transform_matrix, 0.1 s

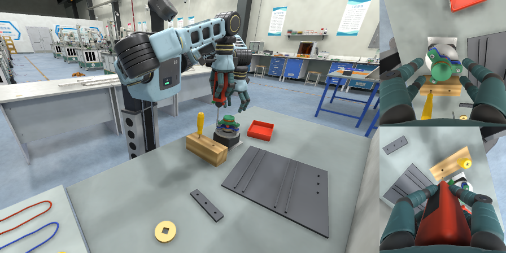R 434 -155 305, 0 2 -100, -65 76 1, 16, tips 19 -15 129, 19 17 130, -19 19 131, -19 -17 130. L 461 23 198, 0 1 -100, 94 -34 -1, 65, tips 19 41 131, 19 -41 131, -19 -41 131, -19 41 131. Base. Camera 612 -778 476, -39 81 -44, 90 44 2
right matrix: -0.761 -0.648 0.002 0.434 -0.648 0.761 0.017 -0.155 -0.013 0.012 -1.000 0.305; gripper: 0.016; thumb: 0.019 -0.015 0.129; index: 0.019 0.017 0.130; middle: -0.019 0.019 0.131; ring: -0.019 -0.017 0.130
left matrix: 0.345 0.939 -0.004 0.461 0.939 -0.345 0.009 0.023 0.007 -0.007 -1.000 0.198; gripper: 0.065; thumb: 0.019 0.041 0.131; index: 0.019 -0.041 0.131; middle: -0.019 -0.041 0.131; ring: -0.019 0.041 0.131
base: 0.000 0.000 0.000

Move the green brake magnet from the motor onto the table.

right matrix: -0.762 -0.648 0.000 0.403 -0.648 0.762 0.011 -0.203 -0.007 0.008 -1.000 0.285; gripper: 0.001; thumb: 0.018 0.012 0.114; index: 0.019 -0.024 0.101; middle: -0.018 -0.024 0.101; ring: -0.018 0.024 0.100
left matrix: 0.345 0.938 -0.004 0.450 0.938 -0.345 0.001 -0.003 -0.001 -0.004 -1.000 0.183; gripper: 0.066
